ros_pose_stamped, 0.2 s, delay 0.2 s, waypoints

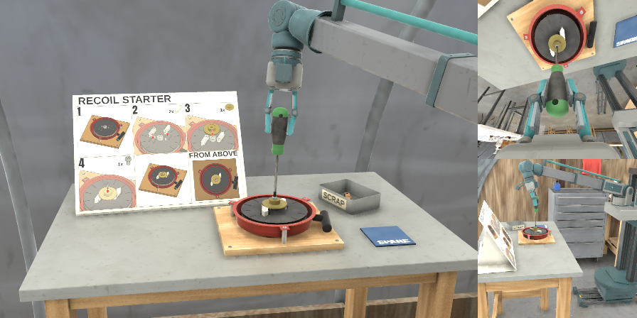R 855 465 1098, -26 13 -96, -32 -95 -4, 32. Camera -147 705 1341, 95 -14 -29, -15 -99 1
pose: {position: {x: 0.8551, y: 0.4655, z: 1.0982}, orientation: {x: -0.977, y: 0.158, z: 0.140, w: 0.043}}
gripper: {position: 0.0319}

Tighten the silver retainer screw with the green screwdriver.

pose: {position: {x: 0.8591, y: 0.4684, z: 1.0952}, orientation: {x: -0.758, y: 0.632, z: 0.120, w: 0.103}}
gripper: {position: 0.0004}
